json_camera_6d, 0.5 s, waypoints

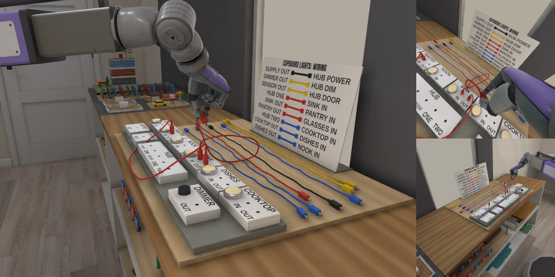R -15 -60 764, -19 85 50, 80 -15 57, 0, tips 13 41 122, 16 62 122, 7 33 70, -8 29 64, -17 31 56. Base. Camera 1212, -1 -95 -30
{"arm": {"position": [-0.015, -0.060, 0.764], "rotation": [-0.563, -0.510, 0.651, 0.804, -0.155, 0.575], "gripper": 0.000, "thumb": [0.013, 0.041, 0.122], "index": [0.016, 0.062, 0.122], "middle": [0.007, 0.033, 0.070], "ring": [-0.008, 0.029, 0.064], "little": [-0.017, 0.031, 0.056]}, "base": [0.000, 0.000, 0.000]}

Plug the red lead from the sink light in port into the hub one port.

{"arm": {"position": [-0.111, -0.065, 0.825], "rotation": [-0.395, -0.877, 0.272, 0.745, -0.133, 0.653], "gripper": 0.000, "thumb": [0.016, 0.056, 0.115], "index": [0.018, 0.048, 0.118], "middle": [0.007, 0.032, 0.070], "ring": [-0.008, 0.029, 0.063], "little": [-0.016, 0.031, 0.057]}, "base": [0.000, 0.000, 0.000]}
